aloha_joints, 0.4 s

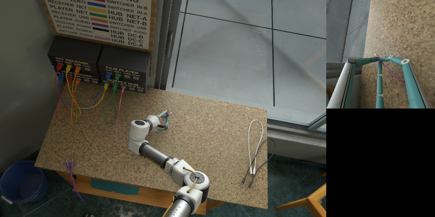R joints 59 34 -94 87 15 -79 -70, 725 -262 64, 60 -44 -67, -54 41 -74, 6, tips 0 -13 200, 7 1 198, -7 1 199. Torso joints 448. Base. Camera 99 -202 1419, 45 -3 -89, 11 -99 8
[1.035, 0.588, -1.642, 1.512, 0.266, -1.384, -1.216, 0.03, 0.000, -0.013, 0.200, 0.007, 0.001, 0.198, -0.007, 0.001, 0.199, 0.448, 0.000, 0.000, 0.000]

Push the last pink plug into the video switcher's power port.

[1.030, 0.611, -1.613, 1.705, 0.216, -1.400, -1.179, 0.01, 0.000, -0.013, 0.199, -0.005, 0.000, 0.194, 0.005, 0.000, 0.194, 0.449, 0.000, 0.000, 0.000]
